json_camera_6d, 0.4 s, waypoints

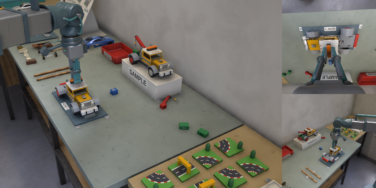R -232 -58 1044, -1 85 52, -53 -45 72, 11. Base. Camera 620, 1 -85 -53
{"arm": {"position": [-0.232, -0.058, 1.044], "rotation": [-0.846, 0.267, -0.461, -0.533, -0.447, 0.719], "gripper": 0.011}, "base": [0.000, 0.000, 0.000]}

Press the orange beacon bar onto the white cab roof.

{"arm": {"position": [-0.232, -0.053, 1.047], "rotation": [-0.846, 0.267, -0.461, -0.532, -0.447, 0.719], "gripper": 0.000}, "base": [0.000, 0.000, 0.000]}
